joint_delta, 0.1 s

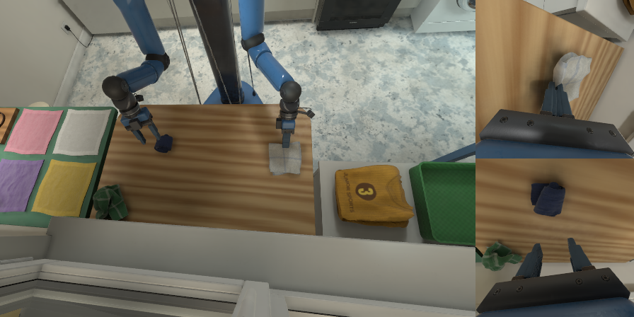R joints 1 3 126 9 -105 -17, 497 -191 288, 40 14 -91, -34 94 0, 51. L joints 29 -12 113 19 -69 -121, 459 351 167, 61 -1 -79, 79 0 61, 3. Torso joints 638. Base. Camera 812 276 1028, -31 -14 -94, -8 99 -12

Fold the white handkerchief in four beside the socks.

L502496498501505496501 B500500500
